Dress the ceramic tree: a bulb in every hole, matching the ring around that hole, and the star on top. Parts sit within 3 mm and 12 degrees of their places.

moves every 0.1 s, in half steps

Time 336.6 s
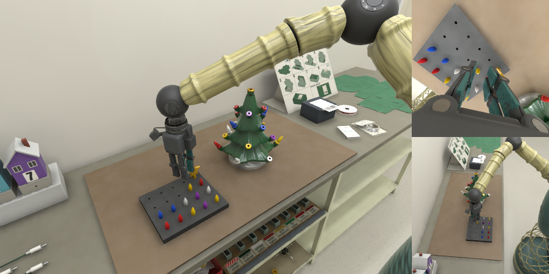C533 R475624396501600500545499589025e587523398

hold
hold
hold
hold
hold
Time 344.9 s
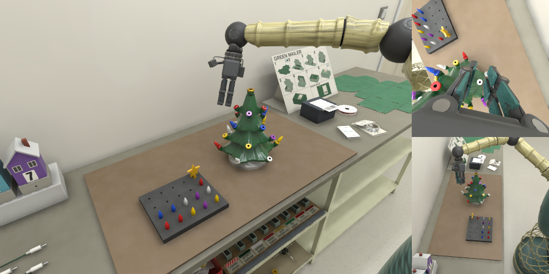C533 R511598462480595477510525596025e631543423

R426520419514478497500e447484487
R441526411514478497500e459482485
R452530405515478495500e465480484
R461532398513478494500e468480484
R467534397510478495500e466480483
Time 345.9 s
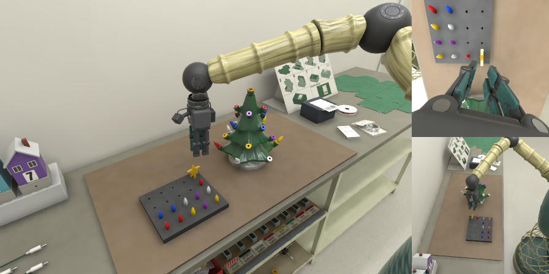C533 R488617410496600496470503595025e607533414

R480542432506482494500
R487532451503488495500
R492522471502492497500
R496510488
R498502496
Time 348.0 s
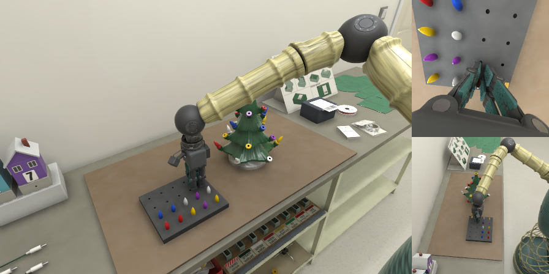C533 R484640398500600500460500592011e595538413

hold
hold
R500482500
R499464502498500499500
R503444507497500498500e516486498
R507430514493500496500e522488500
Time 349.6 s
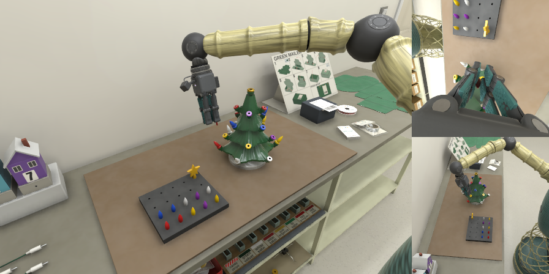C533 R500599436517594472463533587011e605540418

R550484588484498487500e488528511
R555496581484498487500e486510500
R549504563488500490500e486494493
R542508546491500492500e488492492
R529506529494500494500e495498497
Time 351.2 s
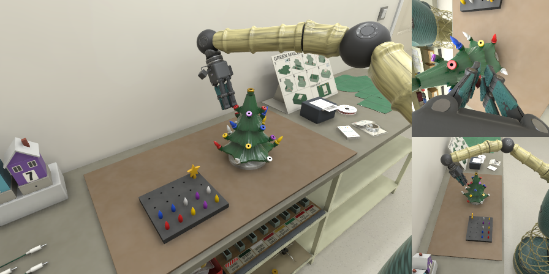C533 R516599457527586458468550581011e602544419

R511506498
R509506497
R505508496
R502508497
R503510495
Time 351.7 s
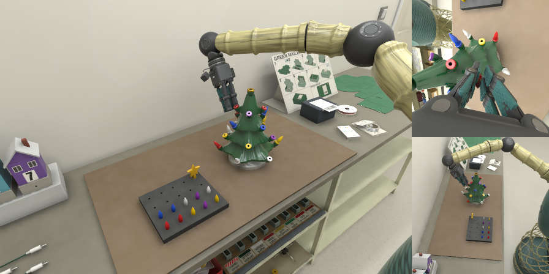C533 R518601456527586458468550581011e605543419

R503510495
R503510495
R503508495
R502506497
hold
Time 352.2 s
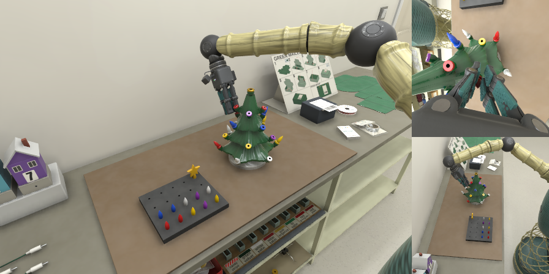C533 R518603455527586458468550581011e607543420

hold
R500500500500500500513
hold
hold
hold
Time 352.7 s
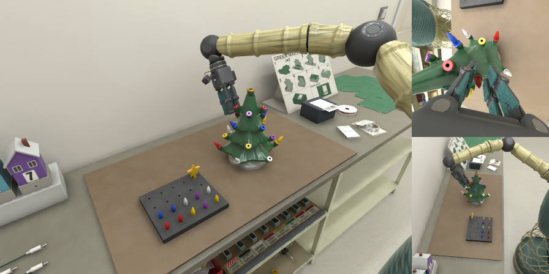C533 R519603455527586458468550581025e607543420

R497494501
R493480507
R485468509502500501500
R471460500503500502500
R459464483505500503500
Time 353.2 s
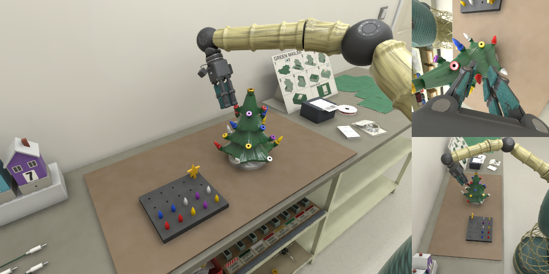C533 R514596456526587459467548581025e603542418

R446474462508500505500
R439490443510500507500e479480481
R437506428510498507500e485480483
R438522419512500508500e489478483
R441530414512500508500e492478483
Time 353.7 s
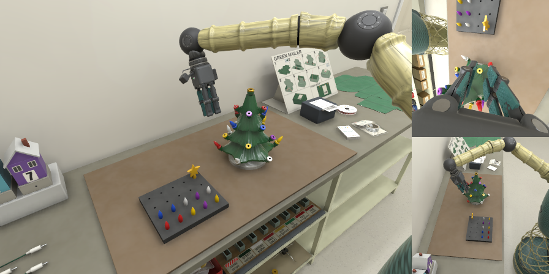C533 R499596441522592467464539585025e597536413

R445534412512500508500e489480483
R446534410512500508500e489478481
R447536408511500509500e484480480
R450534408511500509500e481480478
R449532410511502509500e476480475
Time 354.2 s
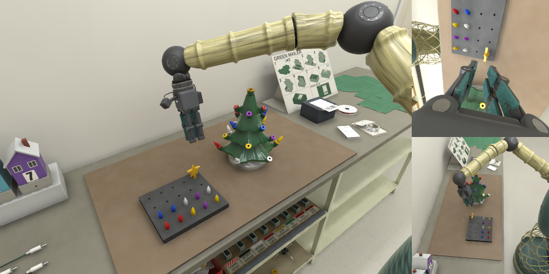C533 R483606414514597478462526589025e592531407

R447530408512502508500e471480471
R449532407512500508500e466482468
R449530407512500508500e461482465
R447530408511500509500e459484461
R447530408511500509500e454484458
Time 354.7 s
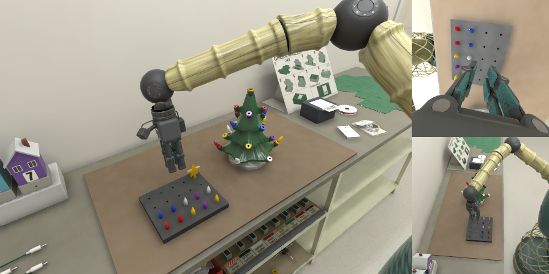C533 R469615390507599489461513591025e582526398

R449532410512500508500e450486456
R448534411512500508500e448488452
R453536419511500509500e450492453
R462534434509500508500e459496461
R472524455506500506500
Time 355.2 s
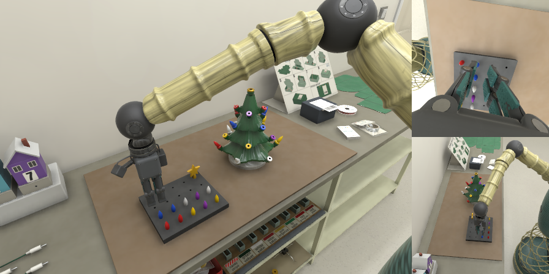C533 R457624369501600499460501592025e568523385

R484514473
R492508487502500501500
hold
hold
hold
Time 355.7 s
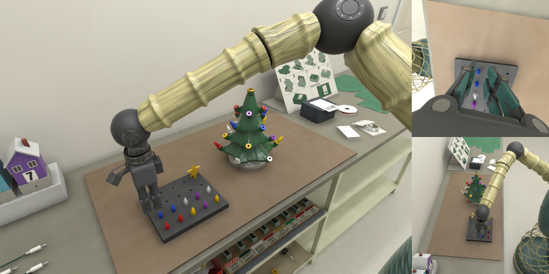C533 R455625366500600500460500592025e565523382

hold
R501500498
hold
hold
hold
R500524500
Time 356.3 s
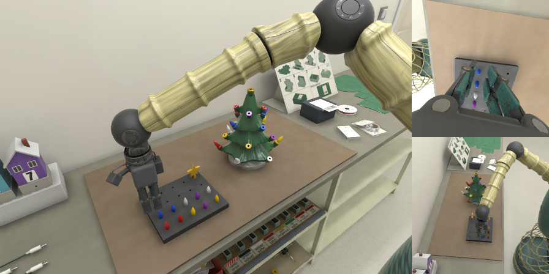C533 R455625366500600500460500592025e565523383

R501550498
R501564498
R500556500
R500538500e490520508
R499520497
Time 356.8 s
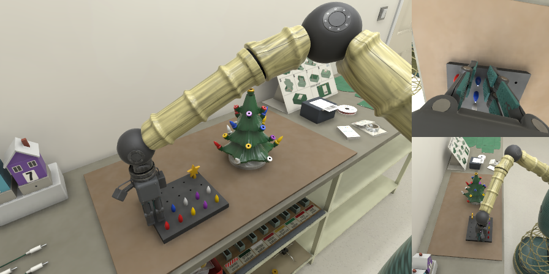C533 R455639366500600500460500592025e561528384

R501508498
hold
hold
R500500500500500500475
hold
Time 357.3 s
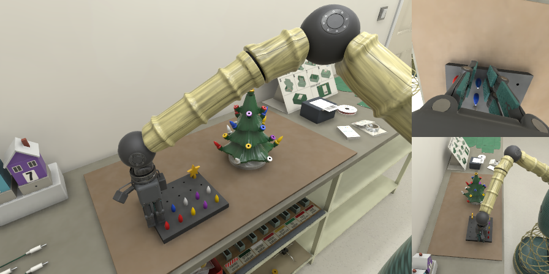C533 R455640366500600500460500592020e561529384

hold
hold
hold
hold
R500484500
R502466501
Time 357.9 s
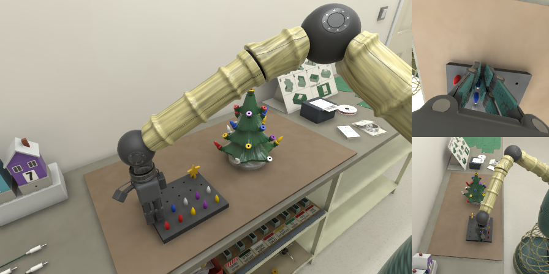C533 R455638366500600500460500592011e562528384

R512446508503500502500
R526436515505500503500
R546432525507500504500e563448505
R562436533508500505500e577444510
R576442545510500507500e589440506
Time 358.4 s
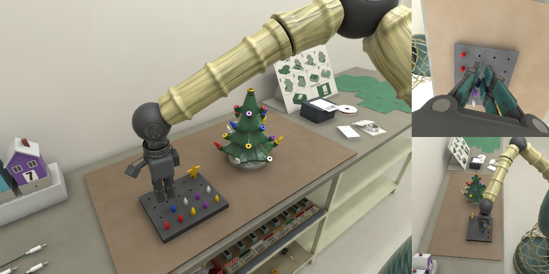C533 R466621372495600506460492591011e575516384

R585450548512500508500e596440503
R590456549514500507500e600444501
R591458550514500507500e601448499
R591460550513500506500e602454497
R593460551513500506500e604458494
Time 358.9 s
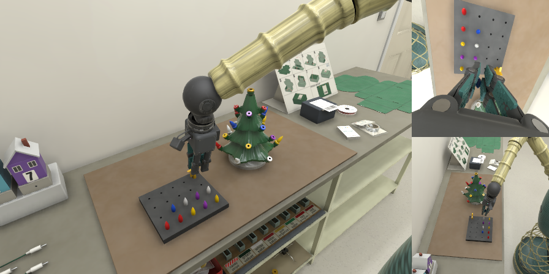C533 R491610386488598518461478590011e602502384

R592462553512500508500e605464492
R592464553512502508500e608468492
R592464553514502507500e606474491
R591466555514500507500
R593468556513500506500
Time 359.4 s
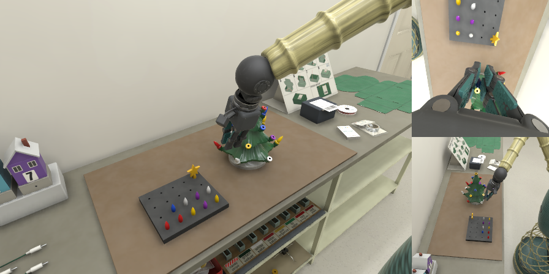C533 R516600400480593530464464586011e632494382

R592472557513500506500e609492487
R587480561514500507500e602500490
R581488562514502507500e593506493
R567496555510502507500e573508498
R548502543508500505500e552508498
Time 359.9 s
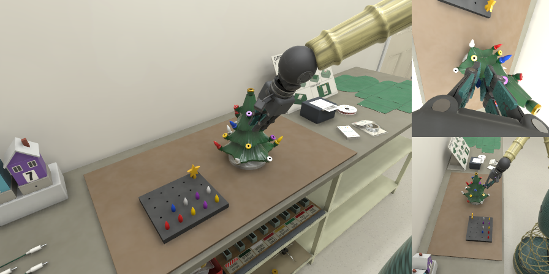C533 R537596416473588540467453582011e659494380

R529504529506500502500e530504498
R515504517504500501500e514502497
Re506500499
hold
hold
hold
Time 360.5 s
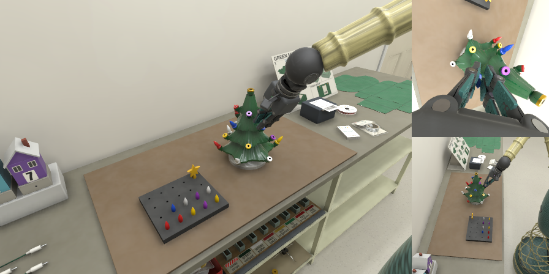C533 R540597419473587542467451581011e663495380

hold
R502502501
R502504504
R501508506
R498510506
R497510505
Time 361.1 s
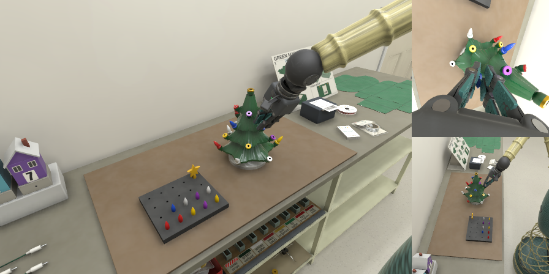C533 R540599420473587542467451581011e663496381

R498508503
R498508503
R497510505
R497510505
R496508502
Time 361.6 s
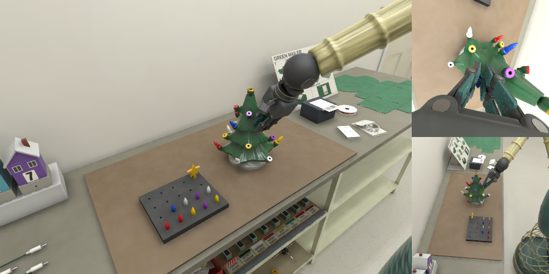C533 R540601421473587542467451581011e661496382

hold
R500500500
hold
R500500500500500500513
hold
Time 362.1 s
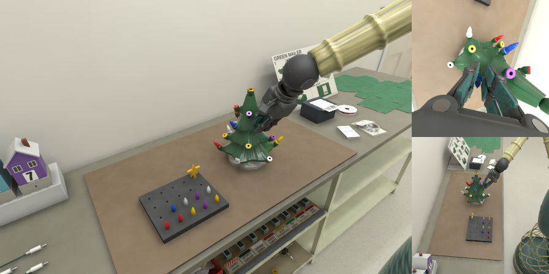C533 R540602422473587542467451581016e660496382

hold
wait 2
R502490494
R506478487
R501466477498502499500e516494487
R490458465496504499500e504490486
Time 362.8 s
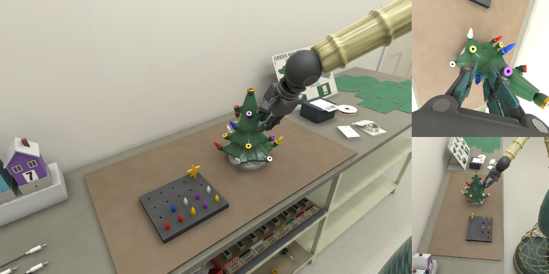C533 R540598419473587542468451581025e662495380

R468466453491508499500e478486486
R448480445487512498500e446484491
R427500443483514496500e417486499
R412516448482514495500e396492506
R406528450482514495500e385500511
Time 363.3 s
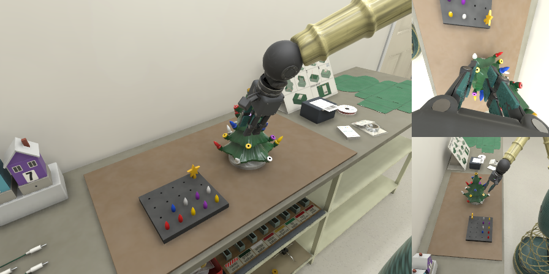C533 R525594405479592533476462589025e646491378

R403536451481516497500e383508512
R402540453482516498500e383514512
R402540453483516496500e383522512
R405540452483516496500e385526508
R406542450482516495500e387532505
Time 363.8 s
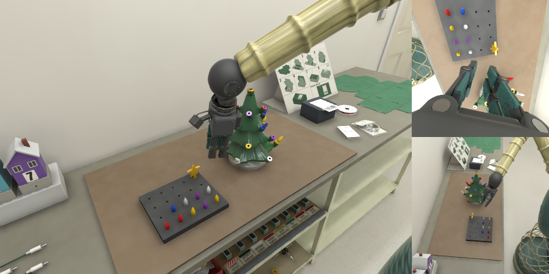C533 R499604392488597520489478597025e614495381

R406544450483518494500e388538503
R405544452484518495500e391544503
R406548453484516495500e395548501
R411554454486516493500e396554499
R423552457487516494500e410552499
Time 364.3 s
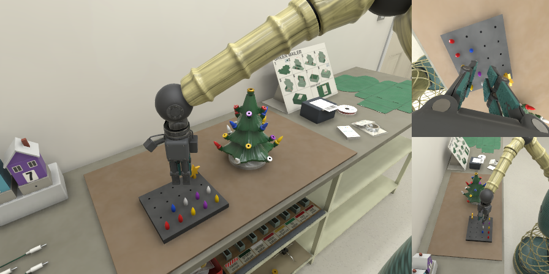C533 R474617379497600506504494600025e584508381

R438544467489512495500
R461530479492508497500
R479520489496506499500
R489510495
hold
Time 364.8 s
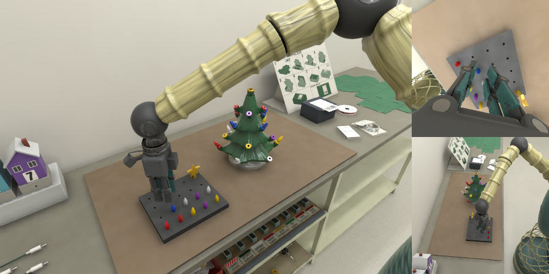C533 R464625374500600500511500599025e572516380

hold
hold
hold
hold
R501526498
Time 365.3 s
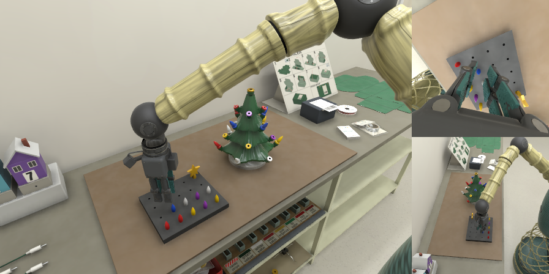C533 R464625374500600500511500599025e572516380

R501550498
R500562500
R499554502e483524511
R502538501
R501522498
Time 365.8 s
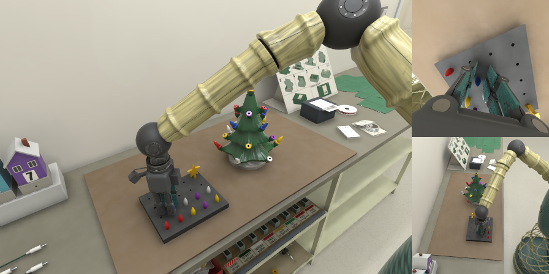C533 R464639374500600500511500599025e567521382

hold
hold
R500498500500500500475
hold
R500500500
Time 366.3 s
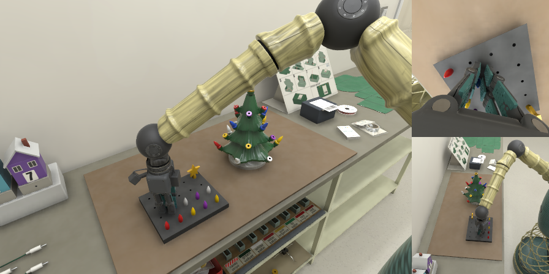C533 R464640374500600500511500599011e567521382

hold
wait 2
R500484500
R502466501
R508446510497500501500
R516436520496500499500
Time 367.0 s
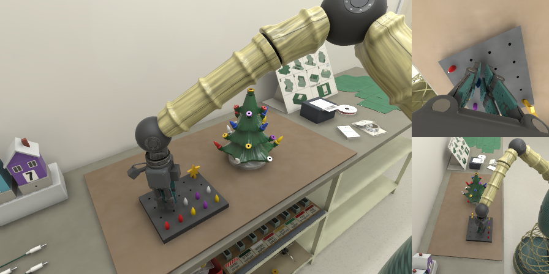C533 R464633374500600500511500599011e570518382

R526428536492500502500e556484532
R535428549490500501500e568490542
R543430562489500502500e574496548
R547436567487500501500
R550440570487500501500
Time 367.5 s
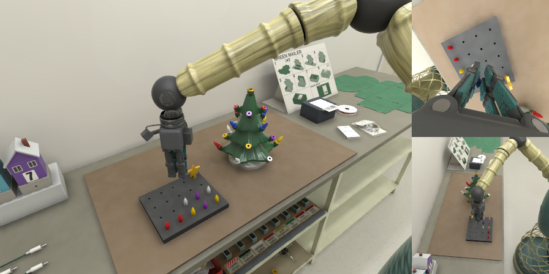C533 R474614388498600491511510599011e588515392

R550444573487500501500
R550444573487500501500
R551446576489500502500e568514542
R551448576489500502500
R552448577487500501500
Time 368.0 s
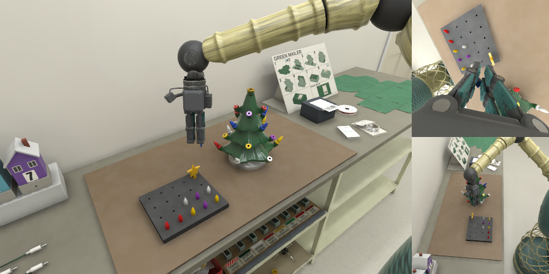C533 R488599408495598479511521597011e607518403

R552450577487500501500
R552452577487500501500
R552454577489500502500e548524529
R554456578489500502500
R556460579487500501500
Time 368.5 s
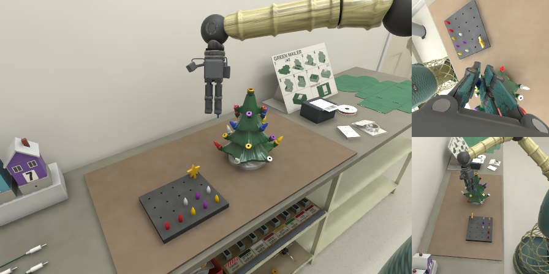C533 R503586430493595468510532594011e621523410

R557464578487500501500
R560470577487500501500
R564478578489500502500e534530525
R568496571489500502500
R568512561489500502500
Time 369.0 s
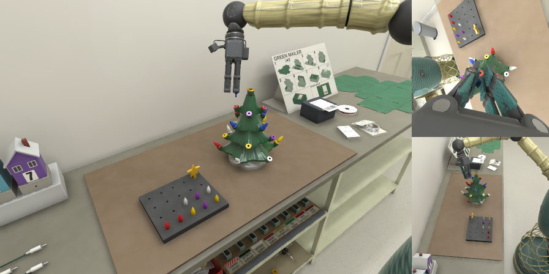C533 R520580450491590457509543590011e630530416

R557520544489500502500
R545522527492500502500
R528518516496500499500
R516510508498500499500
R506504502
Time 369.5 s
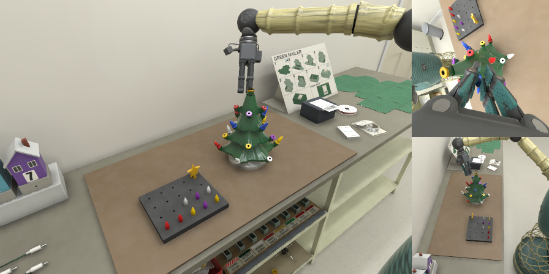C533 R531585458489587451509549586011e637535420

hold
hold
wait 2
R499502497
R503504495
R504506493
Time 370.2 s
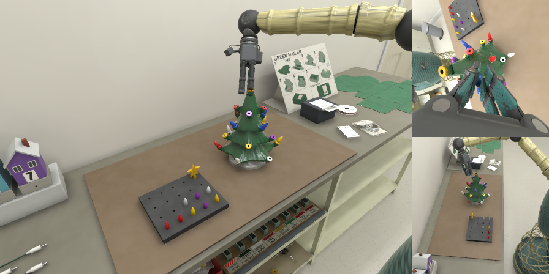C533 R532586458490587452509549587011e638535420

R507506493
R504508493
R502508494
R499510494
R499510494
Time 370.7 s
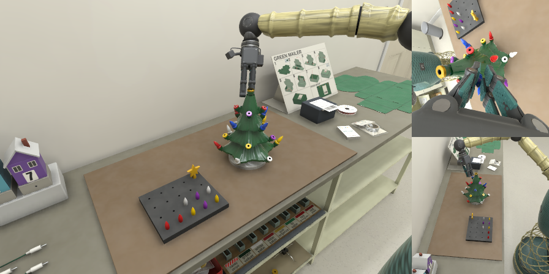C533 R532588456490587452509549587011e640535420

R499510494
R497510493
R499508494e504510505
Re504508505
R499502497499500502500
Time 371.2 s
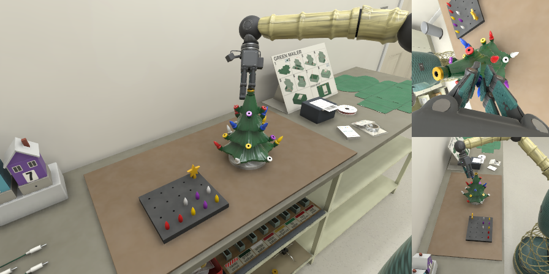C533 R532590455490587452509549587011e640536420

hold
hold
R498500499
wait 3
R498500499500500500513
hold
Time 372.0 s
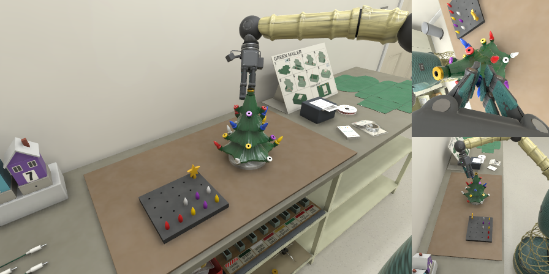C533 R532590455489587451509550586011e641537421

hold
R501498498
R502494501
R500484507
R496472514
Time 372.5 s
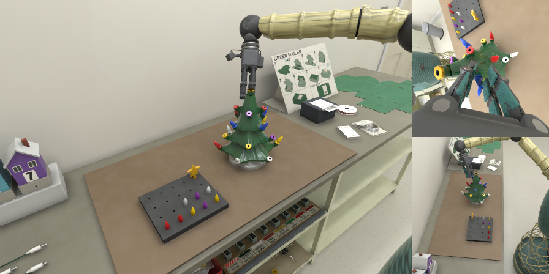C533 R532589456489587451509550586025e640536420

R484462513503500499500
R467462507506500499500
R446472491509500497500
R431488474512500496500
R421506456514500497500e449484486
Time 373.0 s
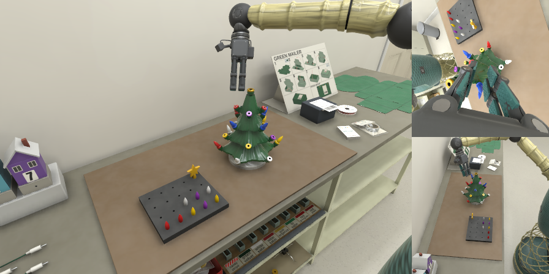C533 R522581455491590456509544589025e629532417

R419520445514500497500
R424532436514500497500
R430538428514500497500
R436540422513500499500e467480481
R443542420513500499500e467482481
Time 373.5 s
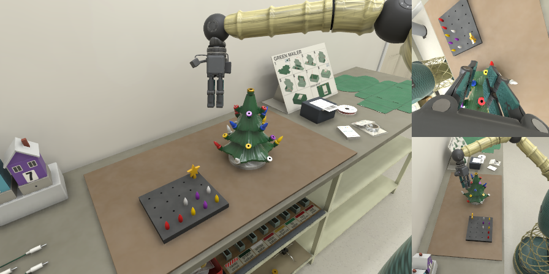C533 R502589438494595468510532594025e617527412

R446546417513500499500e468478476
R449546414516500498500e463476473
R452544412516500498500
R458546411514500497500
R460548412511500498500
